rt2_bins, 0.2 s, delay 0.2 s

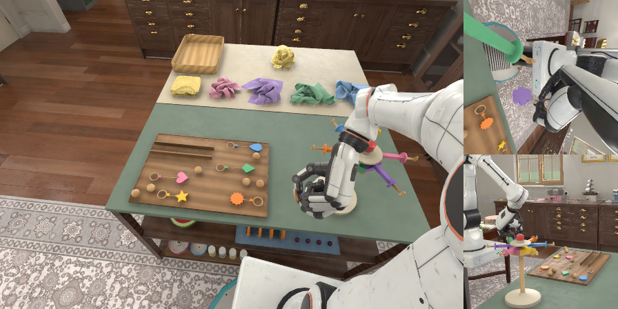R 335 79 1030, -10 71 -70, -86 -41 -30, 0, tips 24 51 154, 26 79 156, 9 64 89, -15 61 80, -31 60 73. Base. Camera 13 175 1588, 60 15 -79, 25 -97 0

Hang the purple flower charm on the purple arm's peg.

0 126 99 136 143 133 89 254 128 128 128 128 128 128 128 128 128 128 128 128 128 128 128 128 128 128
